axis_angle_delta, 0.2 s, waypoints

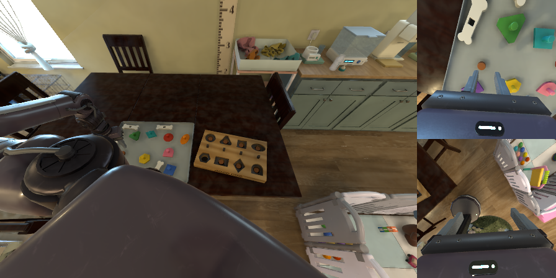R 430 -407 301, 0 0 -100, 0 -100 0, 110. L 160 621 73, 0 -1 -100, 79 -61 1, 36. Base. Head 35 55. Camera 112 42 671, 47 33 -82, 57 -82 0

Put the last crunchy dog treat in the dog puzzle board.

right position: 0.0 0.0 0.0
left position: -0.9 1.1 -1.2; rotation: 0.62 0.57 0.54 0.7
base: 0.0 0.0 0.0
head: -0.1 0.0
